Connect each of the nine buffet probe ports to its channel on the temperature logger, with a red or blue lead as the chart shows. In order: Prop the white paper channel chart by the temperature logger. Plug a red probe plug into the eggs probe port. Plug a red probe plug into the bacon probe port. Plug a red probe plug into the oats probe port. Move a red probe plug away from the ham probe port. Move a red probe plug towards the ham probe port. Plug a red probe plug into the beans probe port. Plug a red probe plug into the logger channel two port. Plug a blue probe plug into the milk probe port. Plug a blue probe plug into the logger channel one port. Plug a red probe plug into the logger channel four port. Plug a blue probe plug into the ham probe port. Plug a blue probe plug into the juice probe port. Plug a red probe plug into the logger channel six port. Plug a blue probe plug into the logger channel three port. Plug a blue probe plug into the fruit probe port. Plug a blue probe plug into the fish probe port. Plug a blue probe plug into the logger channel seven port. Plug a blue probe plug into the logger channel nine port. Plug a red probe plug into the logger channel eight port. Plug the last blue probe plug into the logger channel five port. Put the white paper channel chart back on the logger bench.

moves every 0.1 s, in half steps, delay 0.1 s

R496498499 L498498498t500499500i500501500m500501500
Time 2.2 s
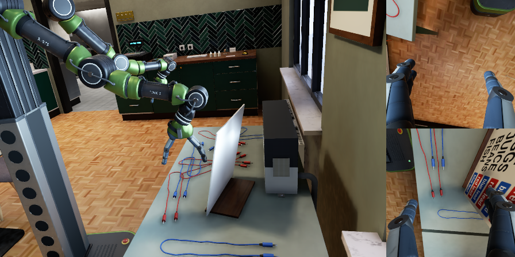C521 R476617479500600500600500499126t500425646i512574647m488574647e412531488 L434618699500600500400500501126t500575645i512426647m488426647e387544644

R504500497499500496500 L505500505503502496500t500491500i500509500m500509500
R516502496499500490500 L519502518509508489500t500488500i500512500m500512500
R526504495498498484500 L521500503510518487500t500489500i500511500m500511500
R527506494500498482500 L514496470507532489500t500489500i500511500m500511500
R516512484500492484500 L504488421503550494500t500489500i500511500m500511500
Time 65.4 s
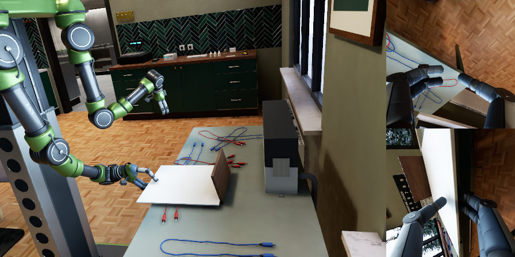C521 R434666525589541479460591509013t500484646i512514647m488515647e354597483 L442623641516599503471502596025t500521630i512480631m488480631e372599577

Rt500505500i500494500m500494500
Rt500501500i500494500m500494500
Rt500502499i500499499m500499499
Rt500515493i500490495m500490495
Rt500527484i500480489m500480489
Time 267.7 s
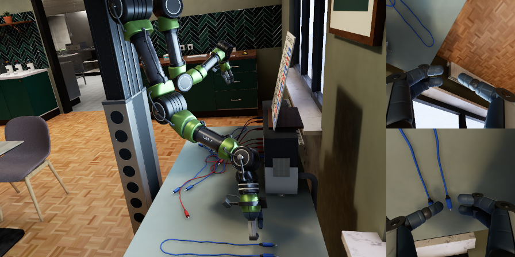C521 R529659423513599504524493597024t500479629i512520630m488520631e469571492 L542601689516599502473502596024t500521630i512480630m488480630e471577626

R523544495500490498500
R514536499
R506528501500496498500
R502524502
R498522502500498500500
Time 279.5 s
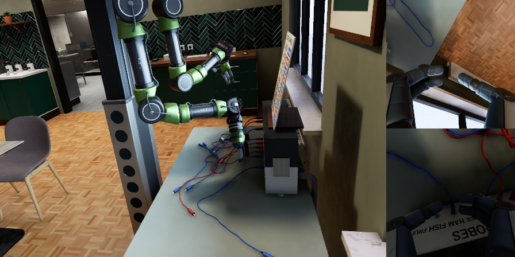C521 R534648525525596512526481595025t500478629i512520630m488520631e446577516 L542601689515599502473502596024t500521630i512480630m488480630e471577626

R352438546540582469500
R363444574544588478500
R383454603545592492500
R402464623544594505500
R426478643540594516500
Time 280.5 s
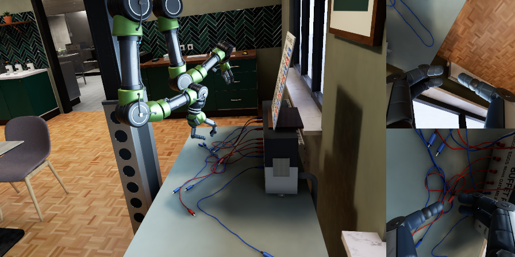C521 R502637571537593501592463488025t500478629i512520630m488520631e436576508 L542601689515599502473502596024t500521630i512480630m488480630e471577626

R558542655501588551500
R570552645495586552500
R568564616493572544500
R555574586493556534500
R535572550496534521500
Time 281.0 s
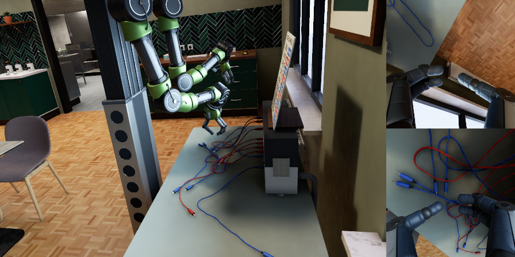C521 R513649598503599487580490441025t500478629i512520630m488520631e465572536 L542601689515599502473502596024t500521630i512480630m488480630e471577626

R517562523498518511500
R504544507
R500528500
hold
hold
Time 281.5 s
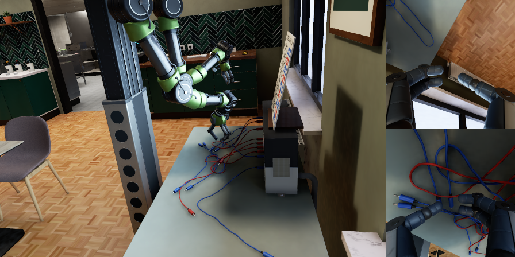C521 R515657601497599486576493435025t500478629i512520630m488520631e472569542 L542601689516599502473502596024t500521630i512480630m488480630e471577626

R498502500
hold
hold
hold
R486510481505502505500t500504500i500497500m500496500
R474522465510502510500t500504498i500497499m500497499
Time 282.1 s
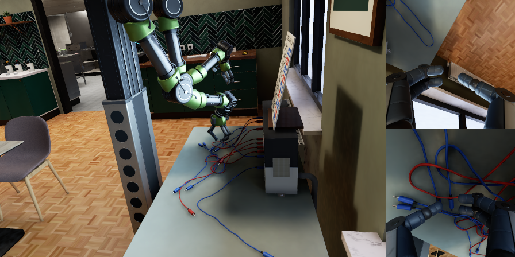C521 R515658601497599486576493435025t500478629i512520630m488520631e472569542 L542601689515599502473502596024t500521630i512480630m488480630e471577626

R468532454513504514500t500503500i500497500m500497500
R470536457513502514500t500505498i500497499m500496499
R477536470508502510500t500499500i500500501m500500501
R486534484t500499501i500500501
R497528497
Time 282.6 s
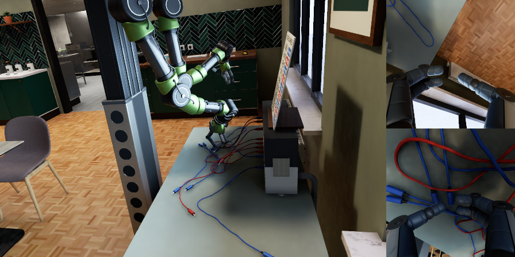C521 R510665594488599494575504434017t500483628i512517630m488516630e470571537 L542601689515599502473502596024t500521630i512480630m488480630e471577626

R506518507
R511510514502500500500
R514504516
R515500511499500496500
R515500501495500495500
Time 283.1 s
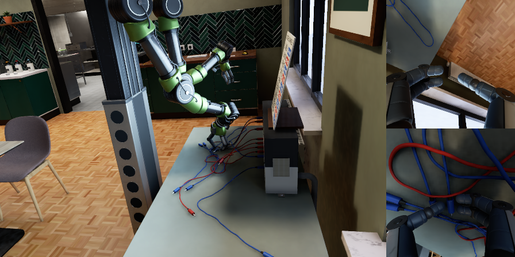C521 R512668596488599494575505434018t500482629i512517631m488517631e474569540 L542601689515599502473502596024t500521630i512480630m488480630e471577626

R515500493492500491500
R516500486492500490500
R515500483491500488500
R515502483489500488500
R507510486
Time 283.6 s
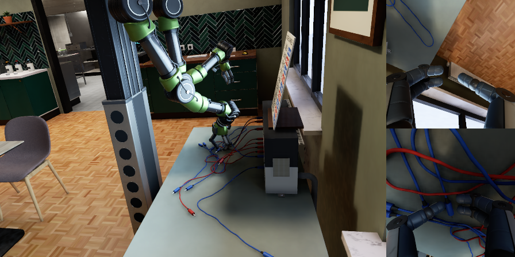C521 R515668594494599489575497434018t500482629i512517631m488517631e475568541 L542601689515599502473502596024t500521630i512480630m488480630e471577626

R502516491
R497514495
hold
hold
Rt500498503
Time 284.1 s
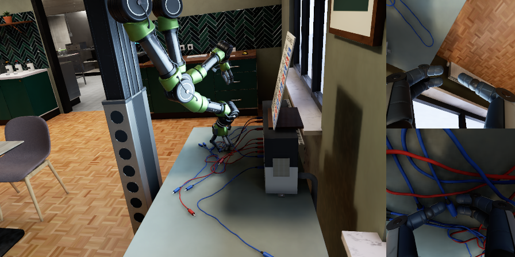C521 R516669593497599487575494434017t500483628i512517630m488517631e475568541 L542601689516599502473502596024t500521630i512480630m488480630e471577626

Rm500500499
hold
Rt500502502i500495500m500495500
Rt500503502
Ri500495500m500495500
Rt500497502i500495501m500501500
hold
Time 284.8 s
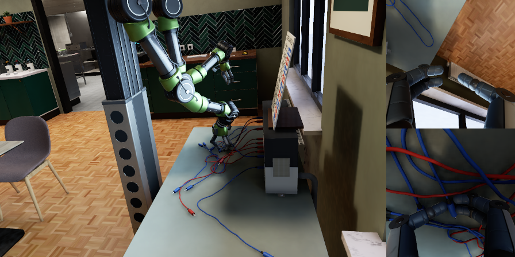C521 R516669593497599487575494434010t500486628i512512630m488514631e475568541 L542601689516599502473502596024t500521630i512480630m488480630e471577626

Ri500495500
Ri500496500
Ri500496500
Ri500496501
Ri500501501m500499499
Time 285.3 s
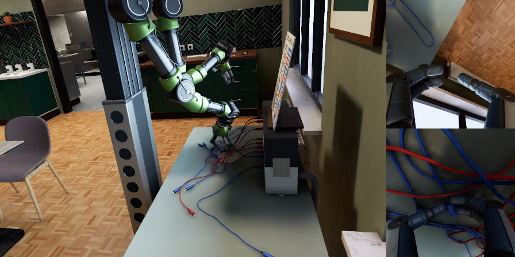C521 R516669593497599487575494434009t500485627i512507630m488516631e475568541 L542601689515599502473502596024t500521630i512480630m488480630e471577626

Rt500503500i500497499m500495498
Rt500508496i500494496m500491495
Rt500512493i500491494m500489494
Rt500511494i500491495m500490495
hold
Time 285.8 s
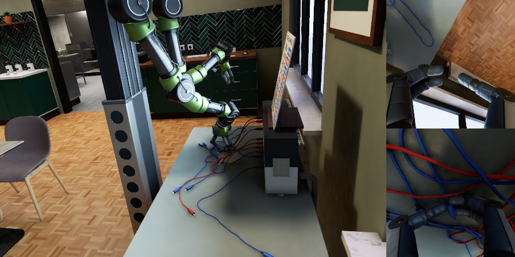C521 R516670593497599487575493434005t500487626i512505628m488513629e475568541 L542601689515599502473502596024t500521630i512480630m488480630e471577626

hold
R495504497
R495502497
R495500497
R495498495
R495496495
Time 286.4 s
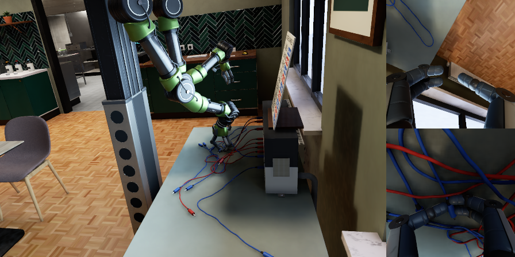C521 R516670593497599486575493434005t500487625i512505629m488513630e474568541 L542601689515599502473502596024t500521630i512480630m488480630e471577626

R497494497
R498490498
R498484498
R498464498
R498442498
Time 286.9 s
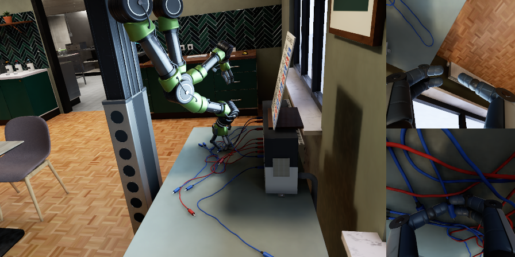C521 R516668593497599486575493434004t500488626i512506629m488512630e474569540 L542601689515599502473502596024t500521630i512480630m488480630e471577626

R498414498
R497394495502498498500
R482388475504484491500
R464392448509468484500
R442408412515444474500
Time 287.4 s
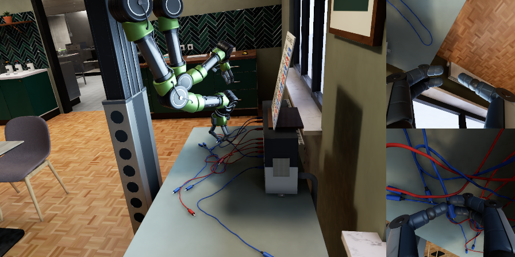C521 R516652592498599487576493435004t500488626i512506630m488512630e466573534 L542601689515599502473502596024t500521630i512480630m488480630e471577626

R430424382517426466500
R428440362516414460500
R436450352511408457500
R449460349503406456500
R466466350497404456500
